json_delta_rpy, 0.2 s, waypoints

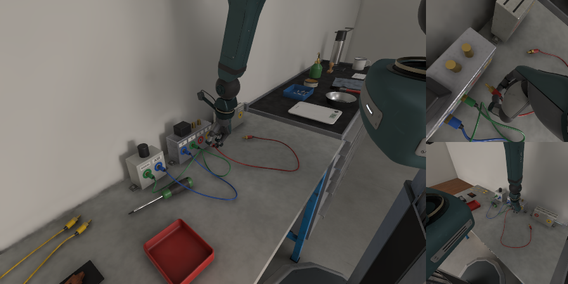R 538 -98 42, 31 53 -78, -22 -76 -61, 0, tips 18 36 105, 18 58 108, 6 45 63. Base. Camera 248 514 504, 35 -76 -54, -91 -41 -2

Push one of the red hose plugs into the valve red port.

{"arm": {"position": {"x": 2.8, "y": -1.7, "z": -1.6}, "rotation": {"roll": -0.8, "pitch": 0.0, "yaw": 4.3}, "thumb": {"thumb_x": 3.9, "thumb_y": 20.1, "thumb_z": -12.0}, "index": {"index_x": 4.3, "index_y": -19.3, "index_z": -13.2}, "middle": {"middle_x": 0.0, "middle_y": 0.0, "middle_z": -0.1}}, "base": {"forward": 0.1, "left": 0.0, "turn_left": 0.0}}
